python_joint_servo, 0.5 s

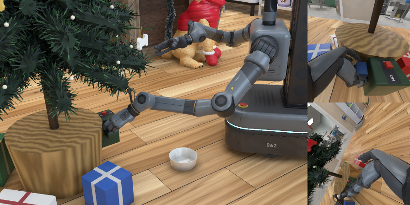R joints 30 59 -20 123 -137 45 -52, 573 -45 492, 40 91 -14, 86 -42 -29, 96, tips 17 -13 122, 29 106 124, 6 107 125, -18 107 121. L joints 29 38 -24 70 14 -46 103, 755 380 225, 55 -38 -74, -50 -86 8, 37, tips 16 -10 123, 27 -83 125, 6 -44 75, -13 -40 67. Torso joints 13. Camera 201 1793 1030, 21 -88 -42, -98 -22 -4
right.servo_j([0.519, 1.023, -0.353, 2.150, -2.396, 0.779, -0.899])
right.gripper.move(0.096)
right.move_thumb(0.017, -0.013, 0.122)
right.move_index(0.029, 0.106, 0.124)
right.move_middle(0.006, 0.107, 0.125)
right.move_ring(-0.018, 0.107, 0.121)
left.servo_j([0.509, 0.667, -0.414, 1.229, 0.243, -0.802, 1.796])
left.gripper.move(0.037)
left.move_thumb(0.016, -0.010, 0.123)
left.move_index(0.027, -0.083, 0.125)
left.move_middle(0.006, -0.044, 0.075)
left.move_ring(-0.013, -0.040, 0.067)
torso.move(0.013)

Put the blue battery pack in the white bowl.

left.gripper.move(0.010)
left.move_thumb(0.019, -0.044, 0.117)
left.move_index(0.024, -0.045, 0.116)
left.move_middle(0.006, -0.044, 0.072)
left.move_ring(-0.013, -0.040, 0.064)
